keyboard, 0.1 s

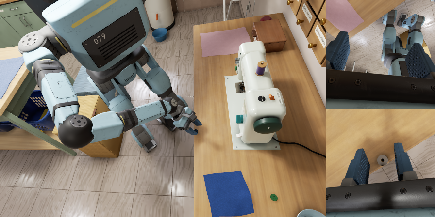R -25 811 420, 58 74 -34, -50 0 -87, 43. L 154 272 694, 0 100 0, -76 0 -64, 94. Camera 858, -18 81 56, 98 22 0

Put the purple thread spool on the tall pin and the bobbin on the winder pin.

R> f5 s1
